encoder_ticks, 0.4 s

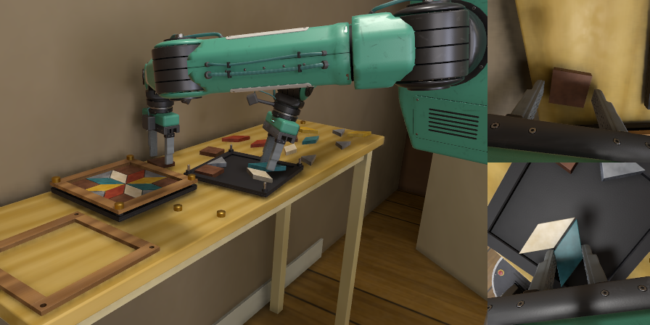R joints 86 15 -105 108 70 -63 42, 489 71 898, 15 23 -96, 84 -55 0, 37. L joints 80 26 -93 63 -95 79 -62, 741 209 887, 1 0 -100, -99 16 -1, 68. Torso joints 669. Base. Camera -171 976 1280, 60 -73 -33, -76 -64 4
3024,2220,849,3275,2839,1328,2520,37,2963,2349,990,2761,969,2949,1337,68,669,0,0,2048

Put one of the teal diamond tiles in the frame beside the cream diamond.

3018,2219,846,3271,2834,1331,2520,27,2956,2347,989,2756,966,2942,1336,68,669,0,0,2048
